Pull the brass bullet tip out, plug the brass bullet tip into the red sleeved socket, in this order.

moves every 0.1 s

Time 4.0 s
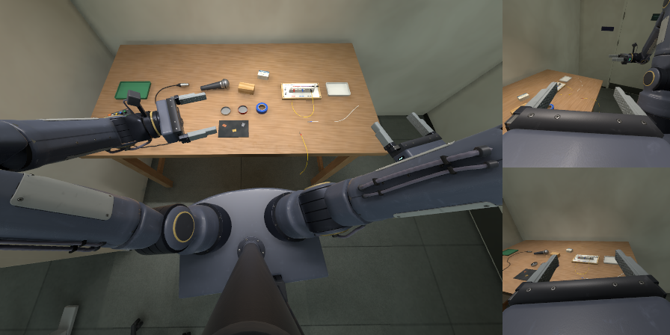C570 R602602328471507596596500529110e578531269 L470596327594507534534502406110e417531259

R500499499500500500490 L500500499
R498502504498501500500
R496507511494502499480
R493512521491502498500
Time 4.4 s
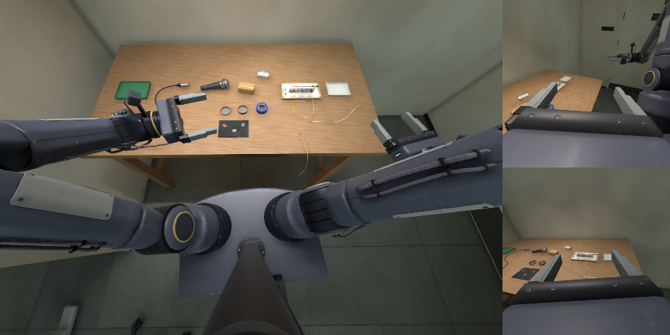C570 R601605331473513595596501527090e577531268 L470596327594507534534502406110e417531259

R490515529490502498484
R489519536490503499500
R488522540490503499490
R487523542490503498500
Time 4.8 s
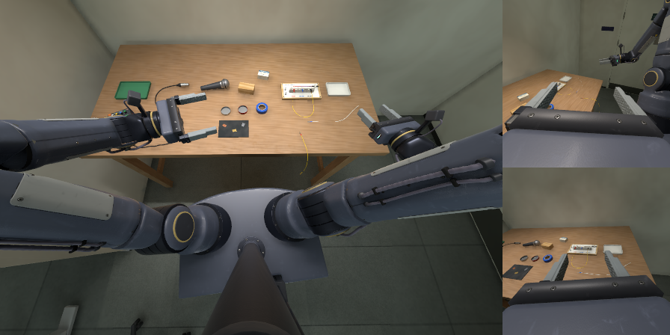C570 R596613348477527593597502524070e576531268 L470596327594507534534502406110e417531258

R487523542490503498490
R487523541490503499500
R487524541490503499490
R487524542490503498500
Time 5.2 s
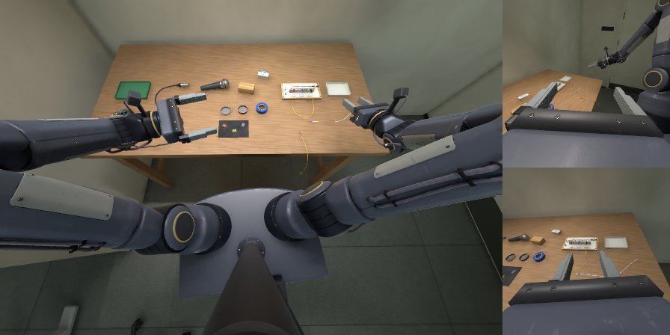C570 R590624366481541589598503519050e582534274 L470596327594507534534502406110e417531258

R488524540490503498490
R488525540490503498500 L499499499
R488525540491504498490
R488526540491503498500
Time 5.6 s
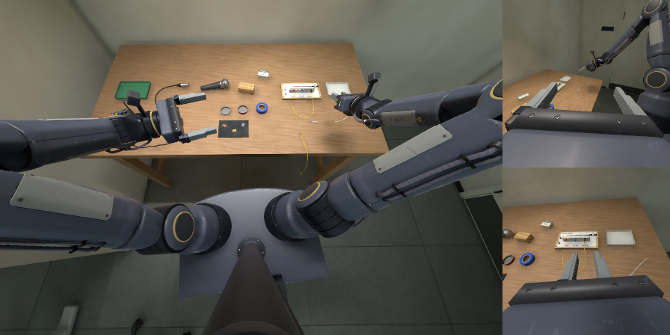C570 R584635384486554583599503514030e589540286 L470596327594507534534502406110e417531258

R488528540490503499490
R489528539490503499500
R489529538490503498494
R490531537490503498500
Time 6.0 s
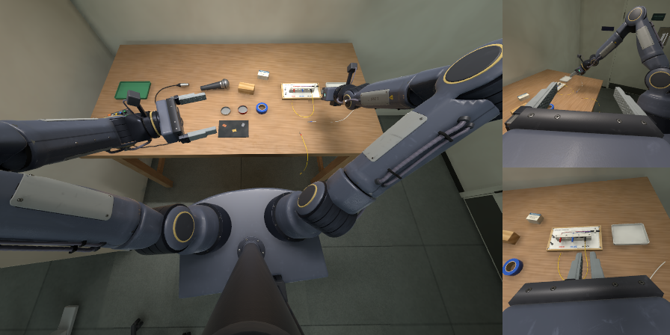C570 R579648400490566575599503510014e589548303 L470596327594507534534502406110e417531258

R490533537490503498500
R493533534491503498500
R494531529491503498500
R496528522491503498500
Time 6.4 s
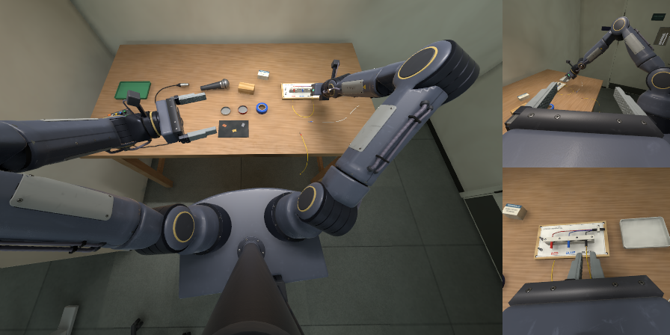C570 R576662414495576565600502506014e585560320 L470596327594507534534502406110e417531258

R497524516490503498500
R499518510492503499500e494518517
R500513506495502499500
R500509503
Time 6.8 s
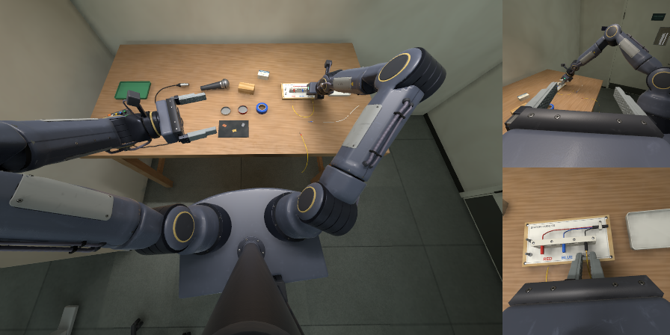C570 R576670419498583556600500503014e583568327 L470596327594507534534502406110e417531258

R500504502499500500500
R500501501
hold
hold
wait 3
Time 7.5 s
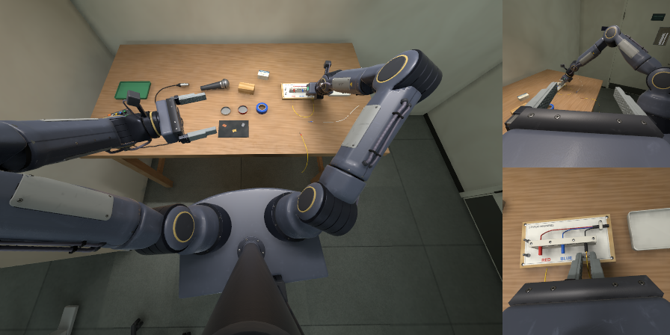C570 R576671419498583556600500503014e583570328 L470596327594507534534502406110e417531258

hold
R500498498
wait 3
R500500499
R500500499500500500486
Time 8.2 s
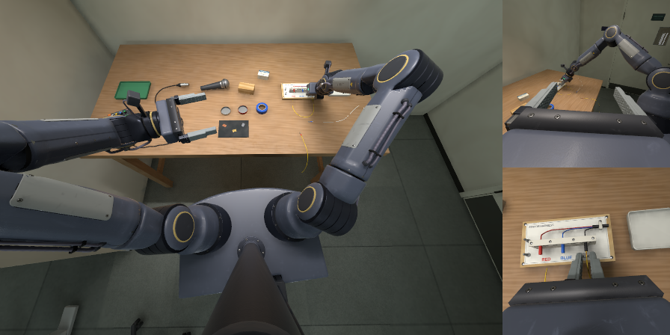C570 R576670419498583556600500503014e583569328 L470596327594507534534502406110e417531258

R500500499
hold
hold
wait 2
R500500497
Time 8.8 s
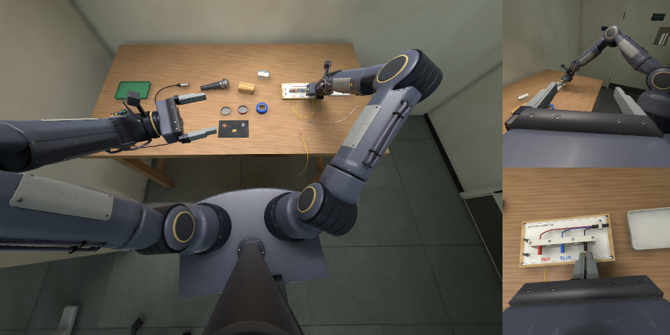C570 R576671419498583556600500503002e583570328 L470596327594507534534502406110e417531258

R500500495
R500501494
R500501493
R500501492
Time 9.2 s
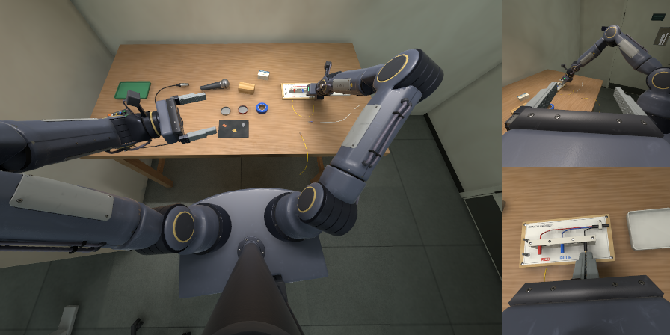C570 R576671419498582557600500503002e583569327 L470596327594507534534502406110e417531257

R500501491
R500501490
R500501490
R500501490
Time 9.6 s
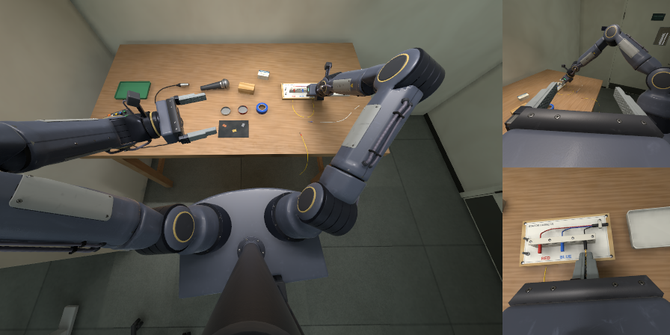C570 R576671418498582557600500503002e583568327 L470596327594507534534502406110e417531257

R500501490
R500500491
hold
R500500498
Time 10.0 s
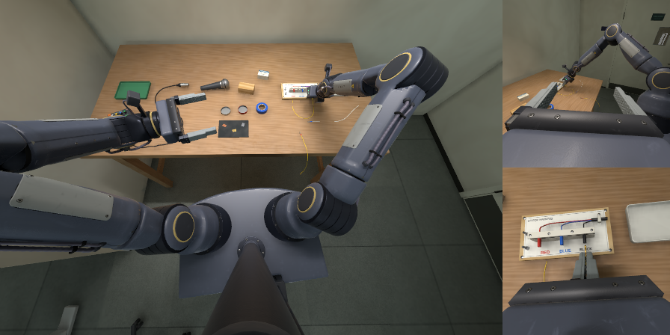C570 R576671415498583556600500503002e583567327 L470596327594507534534502406110e417531258

R500500499
hold
hold
R494498496
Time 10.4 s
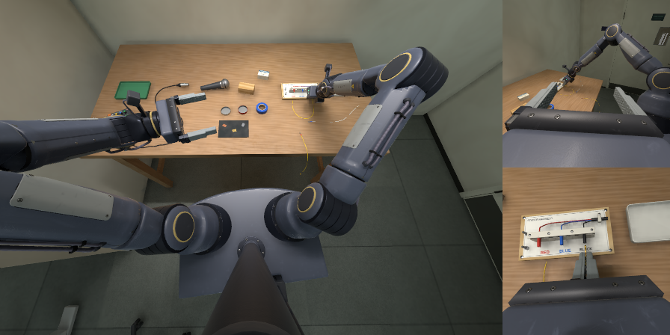C570 R576671415498583556600500503002e583568327 L470596327594507534534502406110e417531258

R488497494
R480497494
R475498495
R472498498
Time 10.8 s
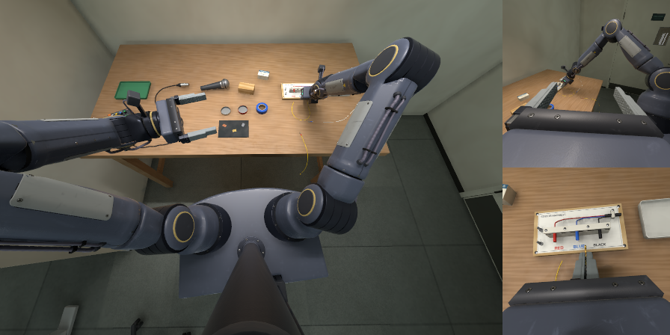C570 R567671413498583556600500503002e576564328 L470596327594507534534502406110e417531258

R472498499
R474499500
R476500501
R481500502
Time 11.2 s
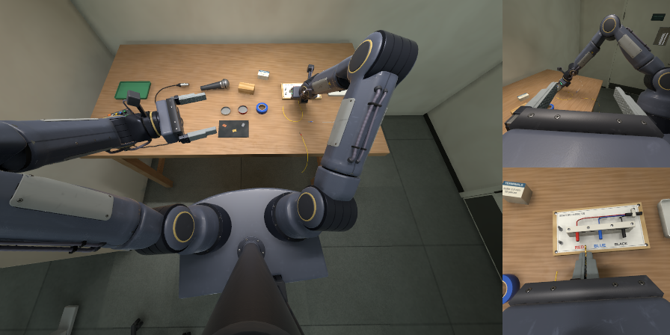C570 R556671413498583556600500503002e564562331 L470596327594507534534502406110e417531258

R487499502
R493499502
hold
R499499500
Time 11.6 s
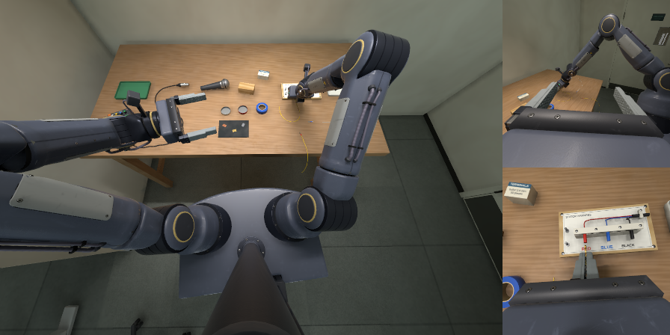C570 R553671414498583556600500503002e561562332 L470596327594507534534502406110e417531258

R500499500
hold
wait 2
R500499500
R500499502
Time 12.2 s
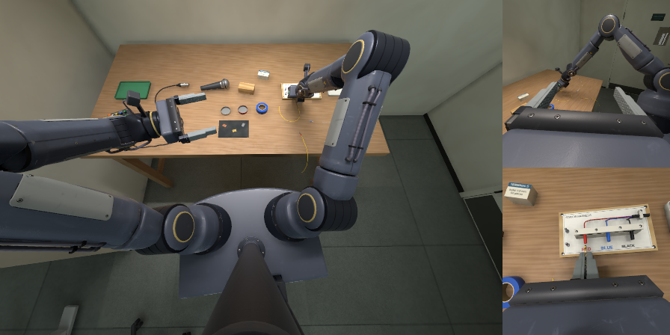C570 R553671415498583556600500503002e561562332 L470596327594507534534502406110e417531258

R500499503
R500499504
R500499505
R499498506
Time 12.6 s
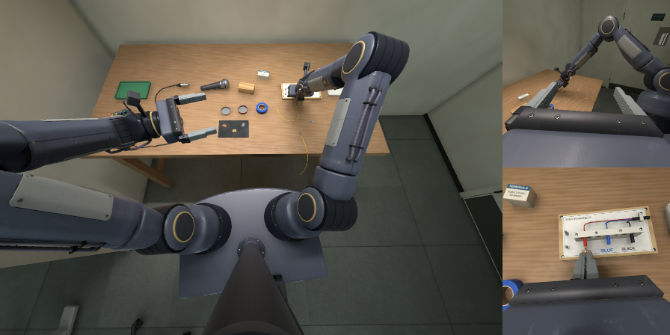C570 R553671416499583555600500503002e562563332 L470596327594507534534502406110e417531258

R499497506
R499497507
R499497508
R499497510
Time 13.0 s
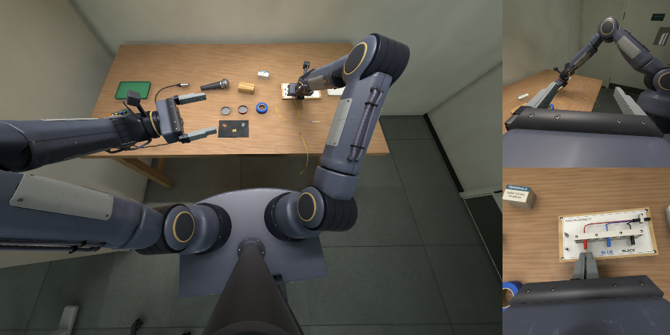C569 R553671418499584554600500502002e563564333 L470596327594507534534502406110e417531258

R499497512
R499497512
R499496511
hold
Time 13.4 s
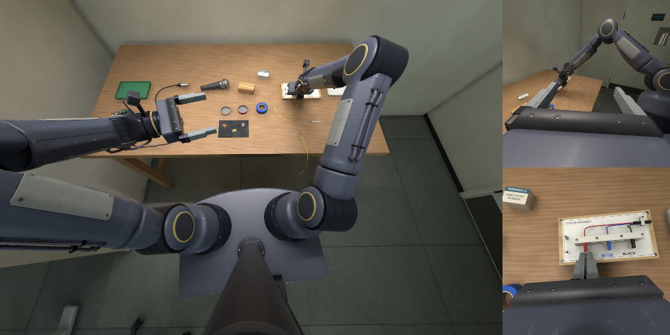C569 R553671420499584554600500502002e564566334 L470596327594507534534502406110e417531259

hold
R499498504
R500499500503500500510
R500499499
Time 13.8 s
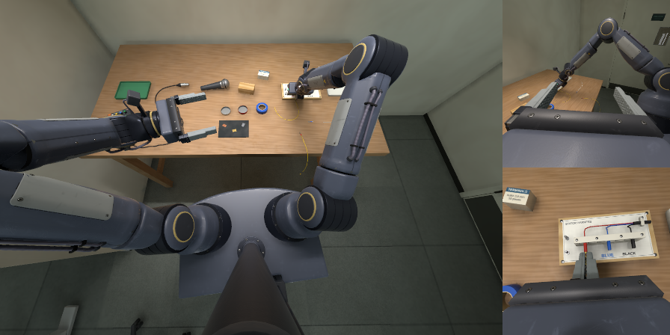C570 R553671419499583555600500502002e563565333 L470596327594507534534502406110e417531258

hold
hold
R499499500
hold
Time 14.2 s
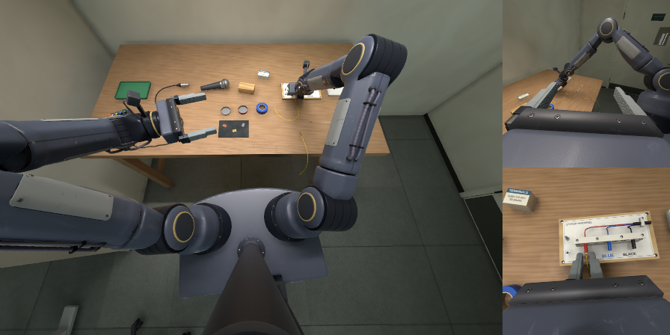C570 R553671419499583556600500502012e563565333 L470596327594507534534502406110e417531258

R500499498
R500499496
R500499495
R500499496
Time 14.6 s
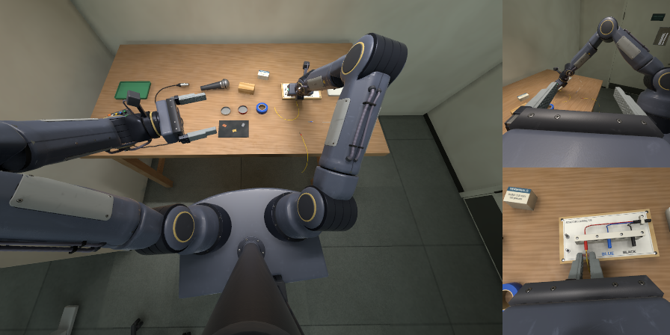C570 R553671418499583556600500502012e562564333 L470596327594507534534502406110e417531258

hold
hold
R500499499500500500488
hold
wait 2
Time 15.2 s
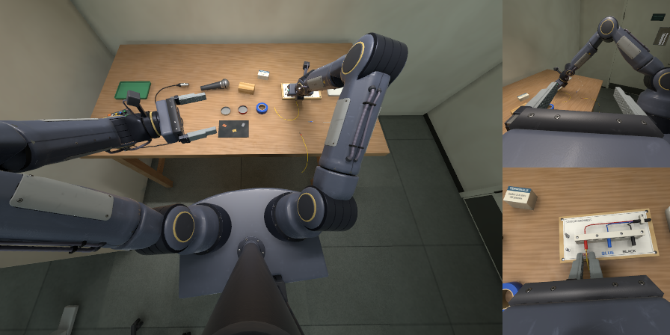C570 R553671418499583556600500502004e562564333 L470596327594507534534502406110e417531258

hold
hold
R500499500
R500498501
R499498503
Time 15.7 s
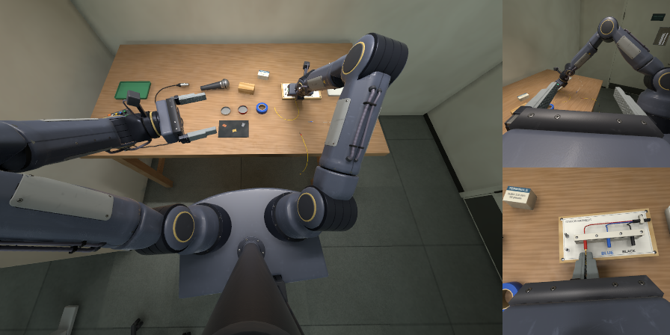C570 R553671418499583555600500502002e563564333 L470596327594507534534502406110e417531258

R499497505
R499497506
R499497508
R499497509
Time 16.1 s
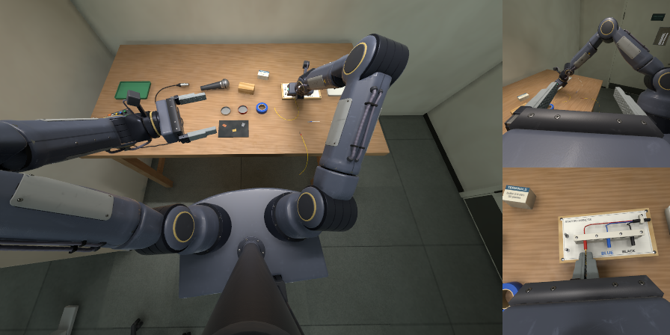C569 R553671418499584554600500502002e563565333 L470596327594507534534502406110e417531258

R499497509
R499497510
hold
hold
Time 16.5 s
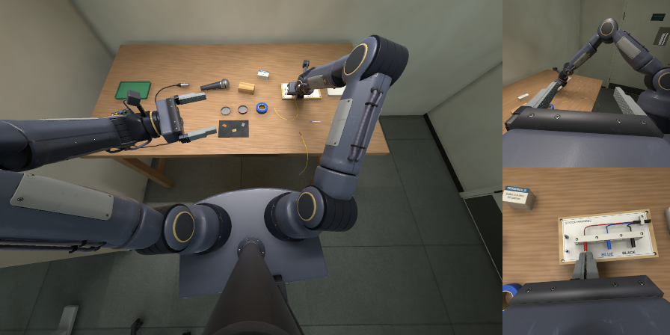C569 R553671419499584554600500502002e564565334 L470596327594507534534502406110e417531259

hold
R499498504
R500499500
R500499498
R499500497
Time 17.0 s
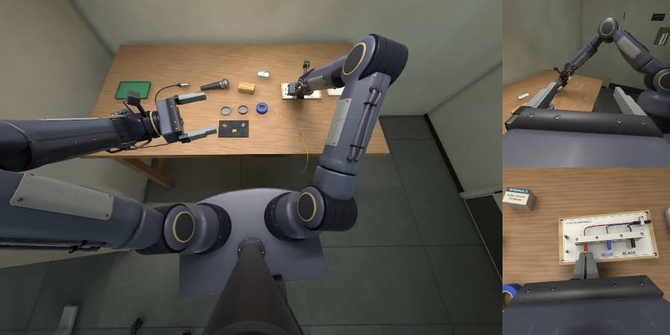C570 R553671418499583555600500502002e563564333 L470596327594507534534502406110e417531258

R499500497
hold
hold
R499500497500500500516
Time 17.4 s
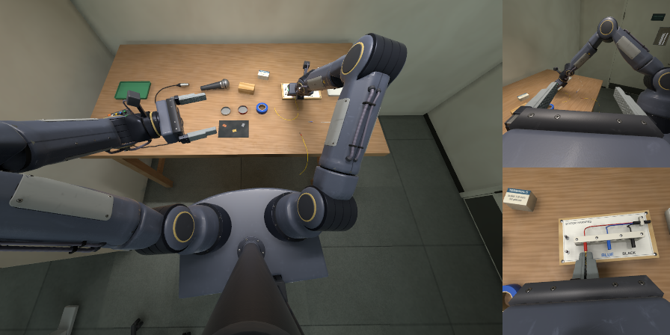C570 R553671418499583556600500502002e562564333 L470596327594507534534502406110e417531257

hold
hold
R500500496
R500499498
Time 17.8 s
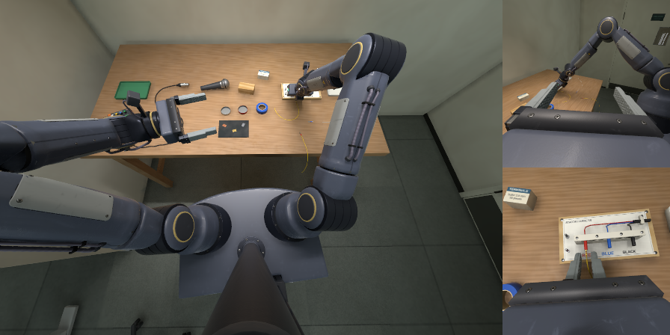C570 R553671418499583556600500502018e562564333 L470596327594507534534502406110e417531258

hold
R500498499500500500522
R500493498
R500486497e503492494
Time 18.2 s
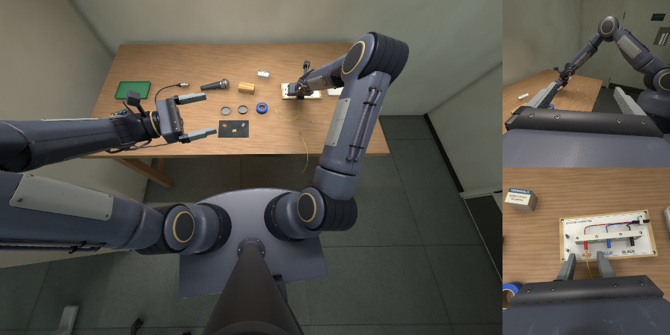C570 R553669418499583556600500502040e562563332 L470596327594507534534502406110e417531258

R500480494e504487490
R500477491e504485487
R500476489e504483485
R500477487e503483485
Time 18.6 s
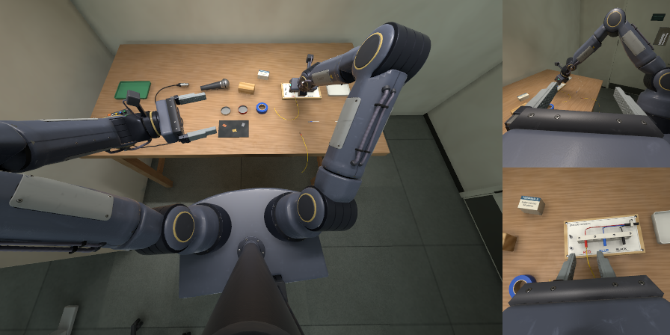C570 R553659414499583556600500502040e564557327 L470596327594507534534502406110e417531258

R500478485e503483484
R500481484e503484484
R500486487e502488488
R501491491e501493492
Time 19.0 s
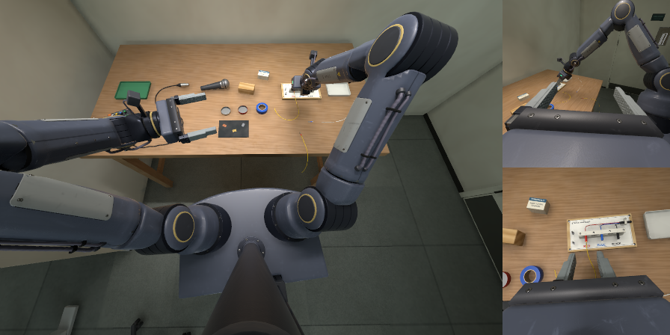C570 R553653408499583556600500502040e565550320 L470596327594507534534502406110e417531258

R500495495e501497496
Re501499499
hold
hold
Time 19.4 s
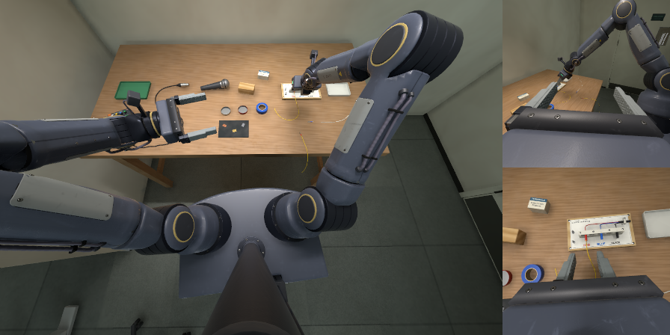C570 R554652408499583556600500502040e565549319 L470596327594507534534502406110e417531258

hold
hold
hold
hold
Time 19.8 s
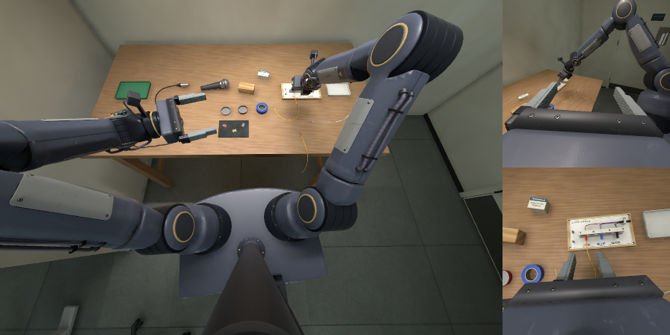C570 R554652408499583556600500502040e565549319 L470596327594507534534502406110e417531258

hold
hold
hold
hold
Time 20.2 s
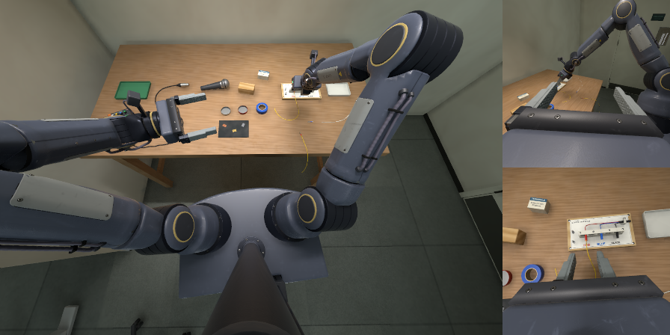C570 R553652408499583556600500502040e565549319 L470596327594507534534502406110e417531258

done
